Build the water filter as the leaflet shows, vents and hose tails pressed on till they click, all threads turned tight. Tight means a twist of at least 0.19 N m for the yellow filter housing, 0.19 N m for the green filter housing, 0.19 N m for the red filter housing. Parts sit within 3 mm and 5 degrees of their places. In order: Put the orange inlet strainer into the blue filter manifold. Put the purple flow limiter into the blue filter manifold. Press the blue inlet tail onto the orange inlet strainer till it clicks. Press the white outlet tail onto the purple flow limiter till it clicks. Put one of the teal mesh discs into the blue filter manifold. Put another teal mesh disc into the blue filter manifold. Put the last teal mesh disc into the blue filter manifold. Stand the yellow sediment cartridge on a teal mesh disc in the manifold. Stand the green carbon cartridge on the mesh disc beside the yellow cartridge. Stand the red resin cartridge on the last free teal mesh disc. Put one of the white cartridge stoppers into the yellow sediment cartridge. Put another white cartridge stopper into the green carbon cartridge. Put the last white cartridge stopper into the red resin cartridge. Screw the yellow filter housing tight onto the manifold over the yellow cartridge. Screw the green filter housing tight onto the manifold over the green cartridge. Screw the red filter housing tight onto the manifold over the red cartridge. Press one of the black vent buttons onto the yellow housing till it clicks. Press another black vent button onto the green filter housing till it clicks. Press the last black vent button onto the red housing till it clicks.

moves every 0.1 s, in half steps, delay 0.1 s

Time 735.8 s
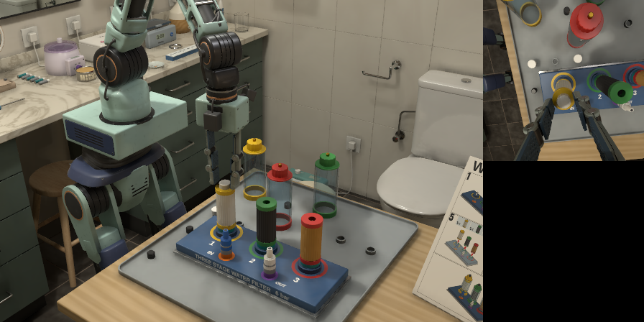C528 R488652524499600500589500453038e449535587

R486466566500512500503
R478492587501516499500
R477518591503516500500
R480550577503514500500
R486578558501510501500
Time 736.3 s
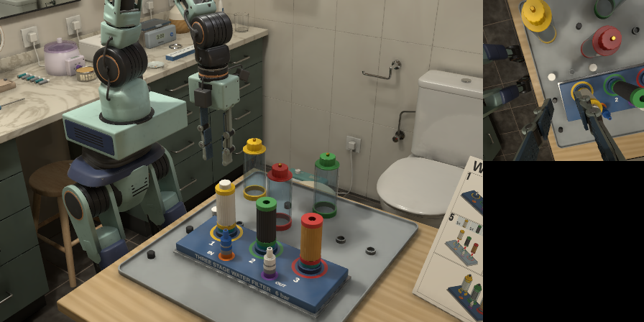C528 R482651545500600500582500442041e436529599

R491592537501508501500
R495600524e560520476
R497590514e564524472
R498578507500502500500
R499556501
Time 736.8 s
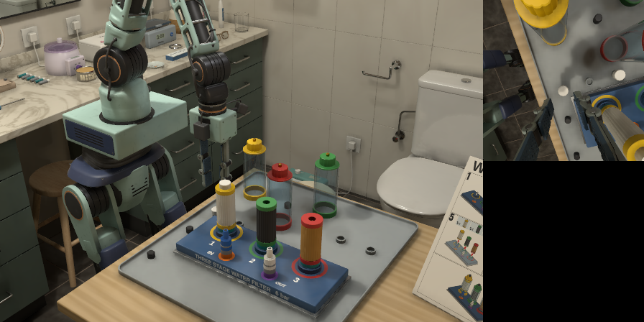C528 R481673552499600501579501439041e448533595

R499540501
R500522500
R500510500
hold
hold
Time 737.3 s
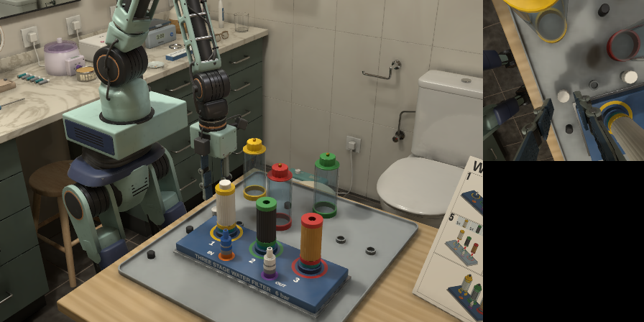C528 R480681552499600501579501438041e454536590

R500500500
hold
R500504500
R500514500
R500524500
R500528500
R500526500
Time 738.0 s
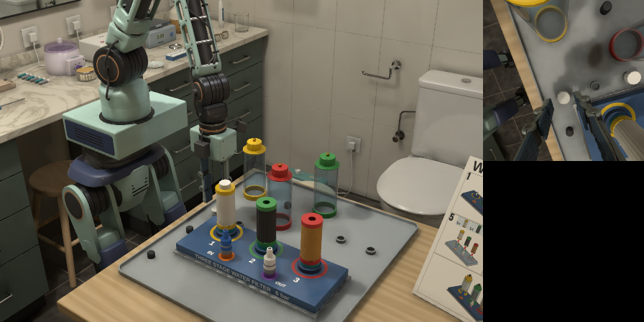C528 R480684552499600501579501438041e456538588

R500520500
R500516500
R500510500
R501506499
R500502500
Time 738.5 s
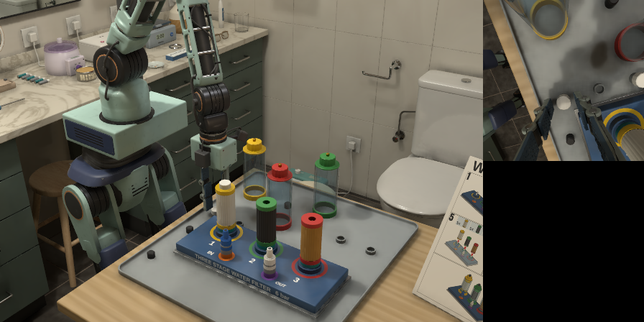C528 R480689552499600501579501438041e459540584

hold
R500500500500500500480
hold
hold
hold
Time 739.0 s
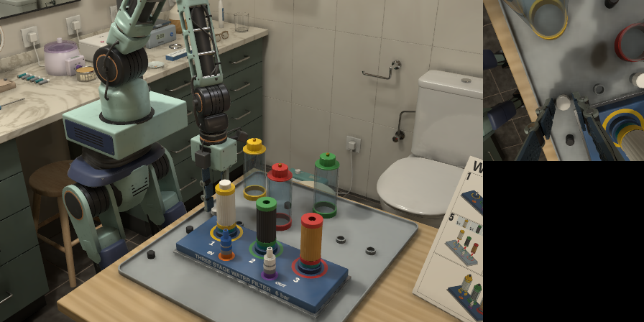C528 R480690552499600501579501438030e459541584

hold
hold
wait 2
R500478500500500500490
R501456499
R509436497
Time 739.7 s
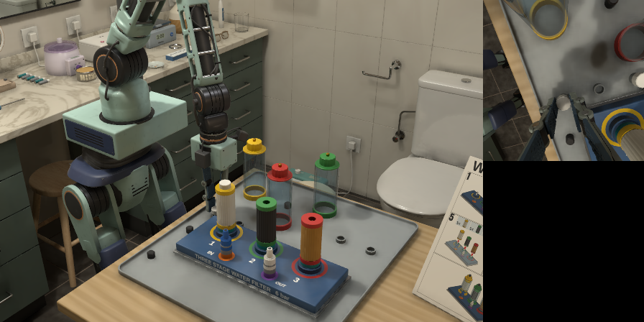C528 R480688552499600501579501438025e458540585

R520424492
R536420485
R549424478
R559430469
R563438459e516506502
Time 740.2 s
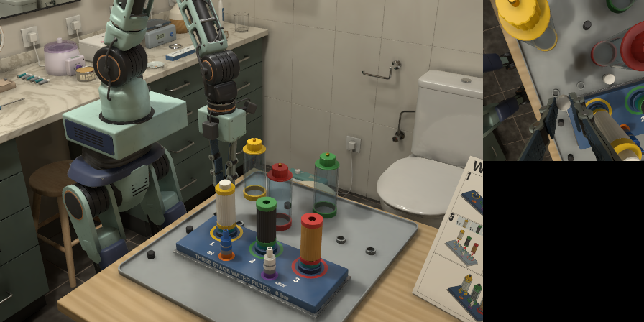C528 R487668549499600500579501438024e450533594

R563446448e526512492
R562452441e532518481
R551458432e532520472
R544460425e532524467
R534464417e531526462
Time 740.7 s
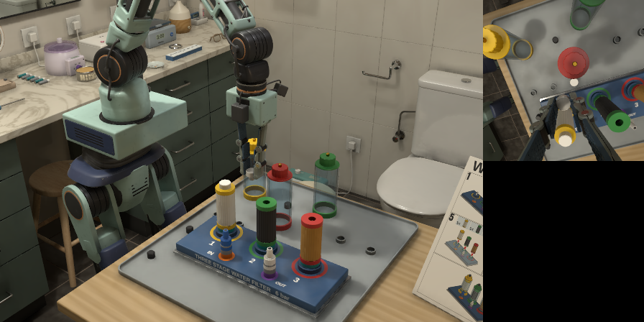C528 R504653534499600501579502439024e456537591

R525468416e526528458
R513474418e521528458
R506482431e515526464
R501490446
R501500463
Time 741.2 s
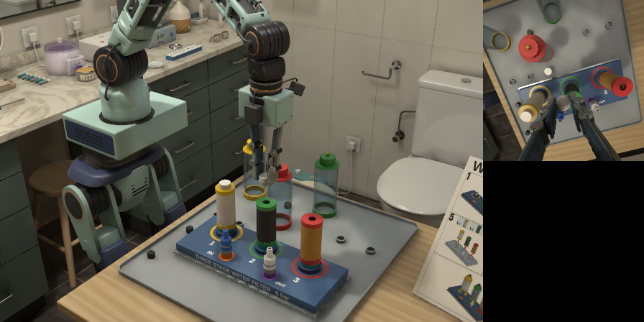C528 R510645511499600501579501438024e463546578

R500504480
R499504493
hold
hold
hold
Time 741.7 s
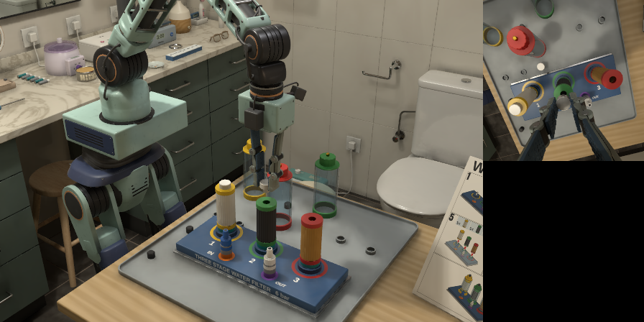C528 R510646508499600501579501438024e464547576

hold
hold
R500512500
R500524500
R500526500
R500520500
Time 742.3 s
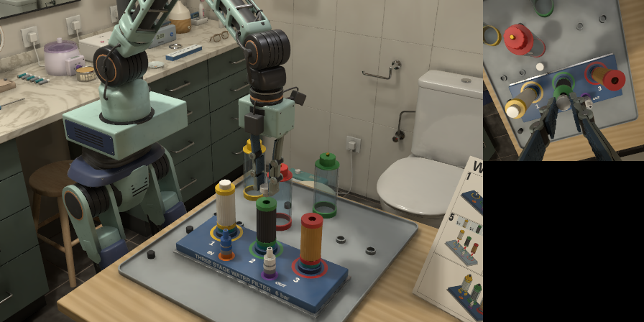C528 R510649508499600501579501438024e465548576

R500516500
R500514500
R500514500
R501516501
R501520501
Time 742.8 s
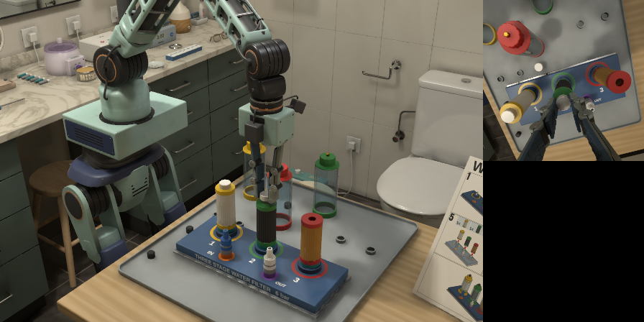C528 R510653508500600501579501438024e466549575

R500526500
R500530500
R499534501
hold
R500526503
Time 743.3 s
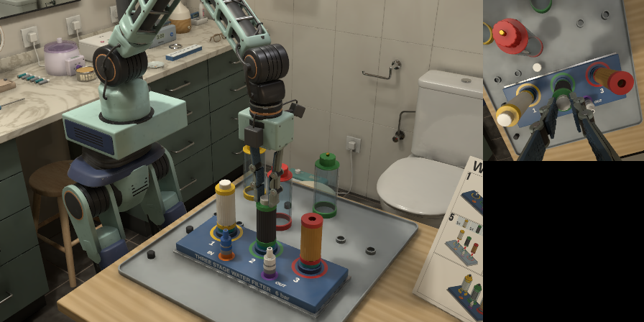C528 R510655508500600500579500438024e466549574

hold
hold
R500514500
R500504500501500501514
R500500500
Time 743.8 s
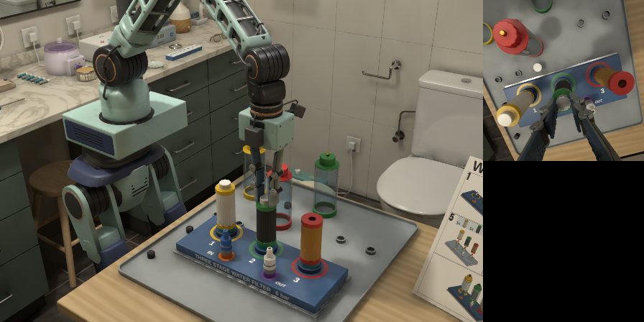C528 R510655508499600501579501438024e466550574

hold
hold
hold
hold
R499480501
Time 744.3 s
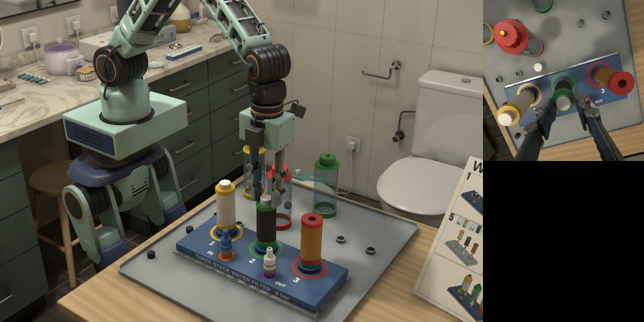C528 R510655508499600501579501438038e466549574

R498460507500502500500
R499454531503512494500
R499464559506524492503
R497490578509534489500e473464548
R497522581509536489500
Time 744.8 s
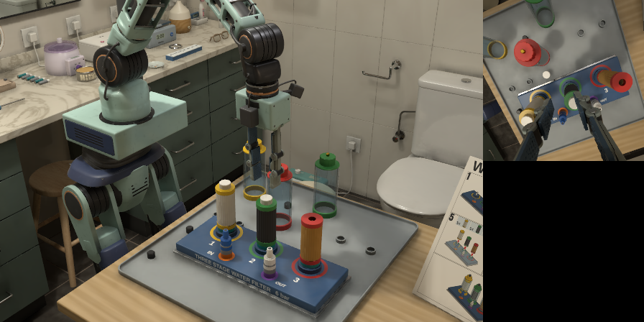C528 R509646516504600503571499429041e461544580

R499556565509528492500
R498580544509520495500
R499592525506512497500
R500596517504506499500
R498586510501504499500
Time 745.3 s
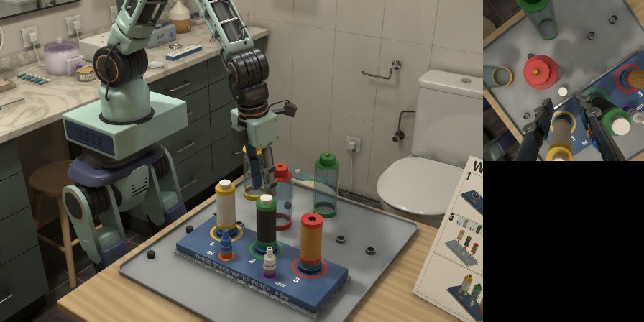C528 R509665530511599508555501416041e461542584

R498572504
R499554501
R500538500
R500520500
R500510500
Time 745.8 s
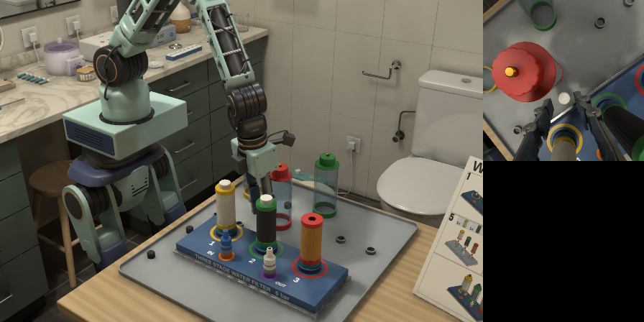C528 R508680531511599508553501415041e466548577

hold
hold
hold
R500484500
R500466500
R500450500e488478525
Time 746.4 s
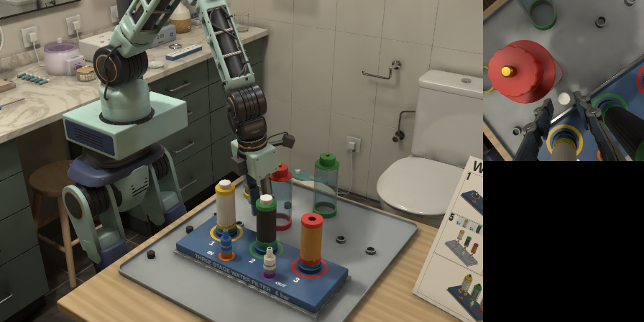C528 R509680531511599508553501415041e466548577

R500442500
R501440501
R499448501
R500460500
R501472499
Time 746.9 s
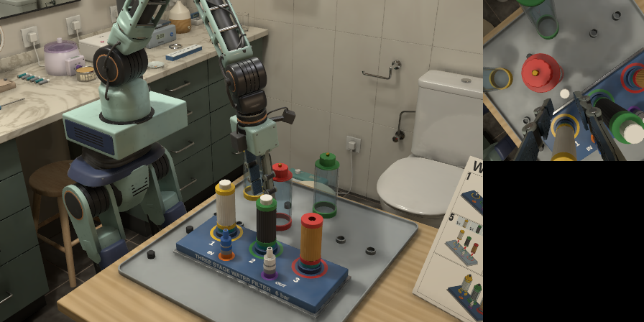C528 R508665531512599508553501415041e461542583

R500484500
R499492499
hold
hold
hold
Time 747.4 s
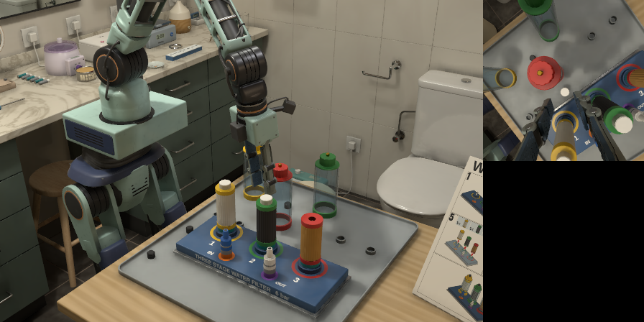C528 R508661531511599508553501415041e460541584

R500512500
R501528501
R501548501
R500560500
R500562500
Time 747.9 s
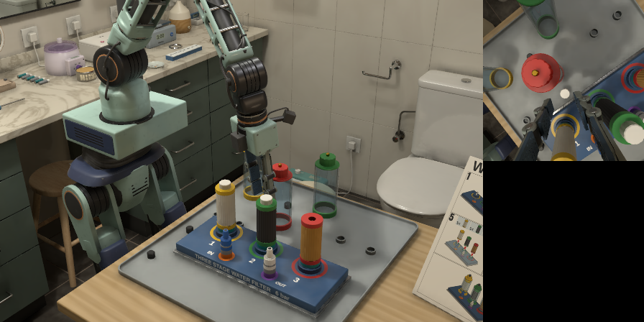C528 R508668531511599508553501416041e462543582

R500558500
R501544501
R500530500
R500516500
R500508500
